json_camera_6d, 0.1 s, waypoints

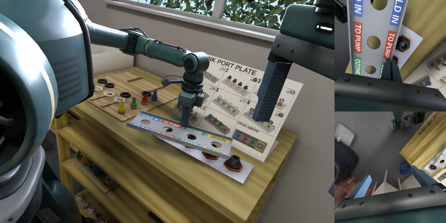R 132 29 234, -13 88 46, -20 -48 85, 110. L 59 37 784, -13 88 46, 34 -40 85, 3. Base. Camera 1341, 13 -88 -46
{"right": {"position": [0.132, 0.029, 0.234], "rotation": [-0.970, -0.020, -0.243, -0.204, -0.480, 0.853], "gripper": 0.110}, "left": {"position": [0.059, 0.037, 0.784], "rotation": [-0.931, -0.270, 0.247, 0.341, -0.396, 0.852], "gripper": 0.003}, "base": [0.000, 0.000, 0.000]}

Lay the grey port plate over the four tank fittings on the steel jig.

{"right": {"position": [0.131, 0.030, 0.234], "rotation": [-0.970, -0.020, -0.244, -0.204, -0.481, 0.853], "gripper": 0.110}, "left": {"position": [0.112, 0.070, 0.752], "rotation": [-0.807, -0.363, 0.466, 0.576, -0.311, 0.756], "gripper": 0.000}, "base": [0.000, 0.000, 0.000]}
